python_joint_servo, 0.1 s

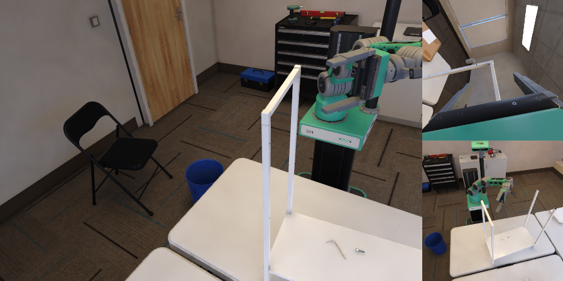R joints -42 38 1 41 76 3 -100, 716 157 700, 84 -54 0, 0 0 100, 110. Torso joints 541. Camera 1398 333 1050, -63 -52 -58, -57 82 -11
arm.servo_j([-0.741, 0.664, 0.016, 0.714, 1.321, 0.046, -1.742])
arm.gripper.move(0.110)
torso.move(0.541)

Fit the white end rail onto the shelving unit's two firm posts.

finish()
